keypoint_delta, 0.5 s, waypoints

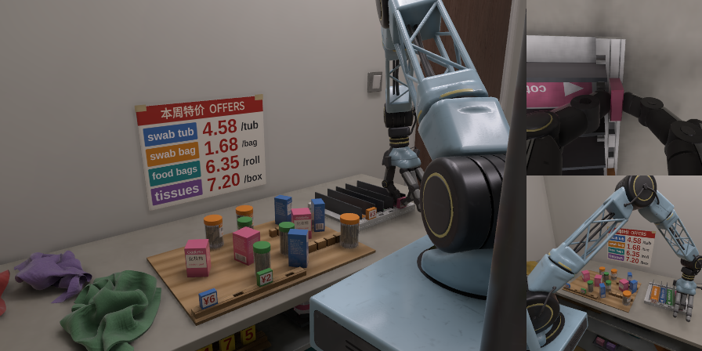R 438 445 1204, 7 100 -7, 54 -10 -83, 5, tips 0 -14 174, 30 108 170, 0 14 177, -30 95 177. Camera 499, -1 28 96, 100 4 0

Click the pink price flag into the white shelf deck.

R499497499498500504503499496t500498500i500500500m500501500r500500500
